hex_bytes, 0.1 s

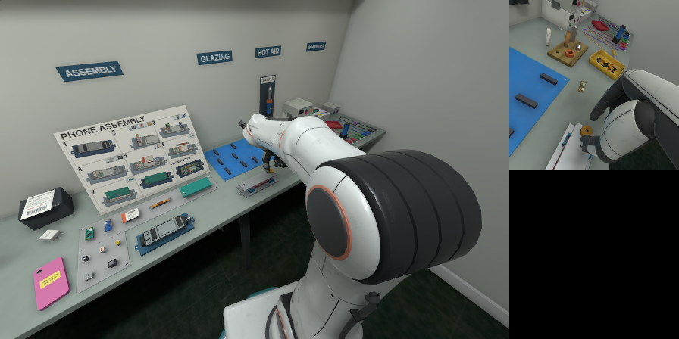R 81 510 618, -12 98 16, 80 0 59, 17, tips 21 39 177, 22 93 178, 9 62 103, -14 57 93, -30 56 85. Camera 581, 0 65 76, 100 0 0

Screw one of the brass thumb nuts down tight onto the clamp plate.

80E7F580484980A718E02800800800800800800800800800800800800800800800
